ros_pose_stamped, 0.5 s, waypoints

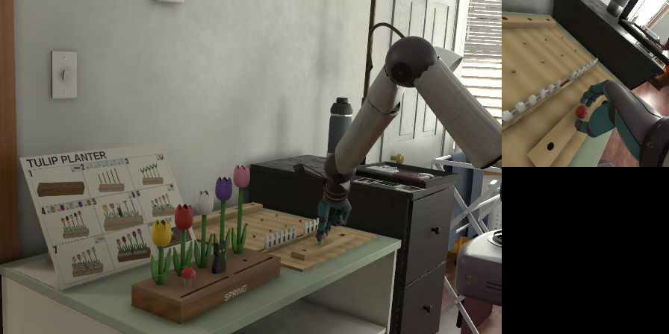R 578 -86 54, 17 6 -98, 36 -93 0, 36, tips 15 21 124, 24 72 126, 6 72 125, -10 40 66, -21 39 60. Base. Camera -197 1248 495, 60 -78 -17, -79 -61 5
pose: {position: {x: 0.5780, y: -0.0857, z: 0.0545}, orientation: {x: -0.980, y: -0.180, z: -0.088, w: 0.015}}
gripper: {position: 0.0363}
thumb: {thumb_x: 0.0150, thumb_y: 0.0212, thumb_z: 0.1244}
index: {index_x: 0.0239, index_y: 0.0724, index_z: 0.1256}
middle: {middle_x: 0.0062, middle_y: 0.0725, middle_z: 0.1250}
ring: {ring_x: -0.0101, ring_y: 0.0403, ring_z: 0.0658}
little: {little_x: -0.0215, little_y: 0.0387, little_z: 0.0599}
base: {forward: 0.0000, left: 0.0000, turn_left: 0.000}

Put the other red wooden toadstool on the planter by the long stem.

pose: {position: {x: 0.5777, y: -0.0857, z: 0.0522}, orientation: {x: -0.980, y: -0.180, z: -0.088, w: 0.015}}
gripper: {position: 0.0265}
thumb: {thumb_x: 0.0150, thumb_y: 0.0262, thumb_z: 0.1244}
index: {index_x: 0.0239, index_y: 0.0664, index_z: 0.1256}
middle: {middle_x: 0.0062, middle_y: 0.0685, middle_z: 0.1250}
ring: {ring_x: -0.0101, ring_y: 0.0404, ring_z: 0.0654}
little: {little_x: -0.0212, little_y: 0.0386, little_z: 0.0600}
base: {forward: 0.0001, left: 0.0000, turn_left: 0.000}
